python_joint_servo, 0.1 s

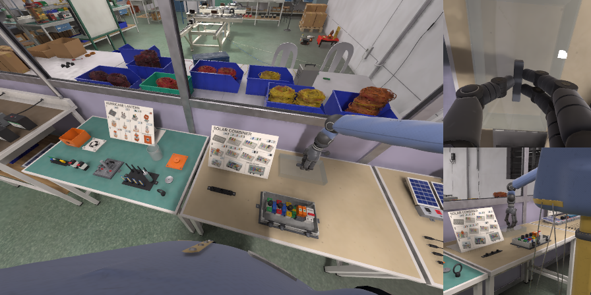R joints 86 45 -117 86 -59 -2 -48, 792 -385 74, 1 0 -100, -100 -1 -1, 9, tips 0 -16 176, 15 16 178, -15 16 178. Torso joints 844. Base. Camera 133 11 905, 62 16 -77, 24 -97 -1
arm.servo_j([1.499, 0.777, -2.046, 1.505, -1.038, -0.028, -0.845])
arm.gripper.move(0.009)
arm.move_thumb(0.000, -0.016, 0.176)
arm.move_index(0.015, 0.016, 0.178)
arm.move_middle(-0.015, 0.016, 0.178)
torso.move(0.844)
base.move(0.000, 0.000, 0.000)

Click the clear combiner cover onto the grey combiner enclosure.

arm.servo_j([1.503, 0.780, -2.044, 1.513, -1.041, -0.030, -0.842])
arm.gripper.move(0.000)
arm.move_thumb(0.000, 0.015, 0.159)
arm.move_index(0.015, -0.008, 0.166)
arm.move_middle(-0.015, -0.011, 0.166)
